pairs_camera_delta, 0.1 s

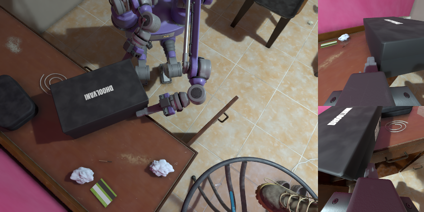R -172 -153 904, -57 73 38, -58 -68 44, 0. L -78 31 831, -93 31 19, -25 -92 29, 0. Camera 1545, 5 -37 -93

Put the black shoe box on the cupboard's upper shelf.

R: position x=+6 y=+9 z=-3 rotation rx=-0.2 ry=-0.1 rz=+0.2 grip=+1 | L: position x=-6 y=-11 z=+4 rotation rx=+0.8 ry=+0.5 rz=+1.9 grip=+1
